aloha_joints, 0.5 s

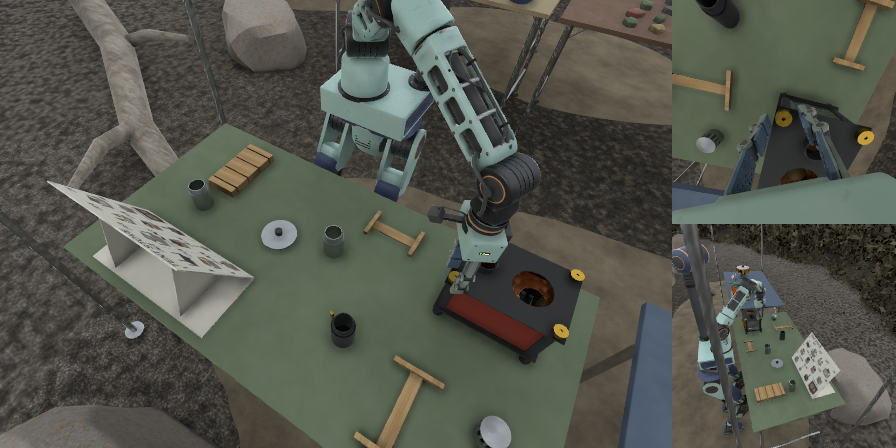R joints -33 49 28 79 -25 59 127, 407 453 187, 1 -1 -100, -87 -49 0, 50. Torso joints 356. Base. Camera 864 450 866, -50 -33 -80, -55 84 0
[-0.582, 0.856, 0.490, 1.374, -0.441, 1.024, 2.221, 0.36, 0.356, 0.000, 0.000, 0.000]

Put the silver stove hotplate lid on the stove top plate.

[-0.452, 0.721, 0.530, 1.538, -0.421, 1.001, 2.089, 0.36, 0.356, 0.000, 0.000, 0.000]
